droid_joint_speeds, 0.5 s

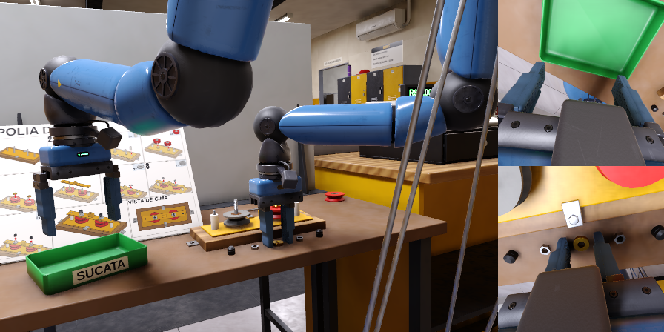R joints -23 -4 96 0 -92 46, 384 -90 14, 0 0 -100, -40 -92 0, 34. L joints 1 17 86 0 -103 -1, 537 222 102, 0 0 -100, 0 -100 0, 94. Torso joints 764. Base. Camera -65 460 245, 68 -72 -12, -73 -68 -5

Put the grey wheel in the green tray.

[0.02, -0.01, 0.19, 0.00, -0.17, 0.02, 0.25, -0.16, -0.02, 0.07, 0.00, -0.04, 0.27, 0.26, 0.000, 0.000, 0.000, 0.000]
